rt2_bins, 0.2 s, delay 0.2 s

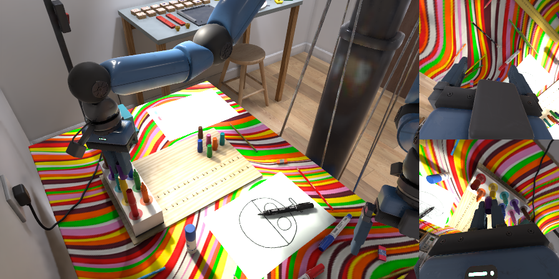R 668 -257 190, -3 7 -100, 47 -88 -8, 15. L 509 281 202, 33 9 -94, 26 -97 0, 94. Base. Camera 905 205 711, -57 -47 -67, -64 77 0

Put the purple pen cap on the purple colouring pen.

0 121 101 126 126 126 128 240 128 128 128 128 128 128 0 128 128 128
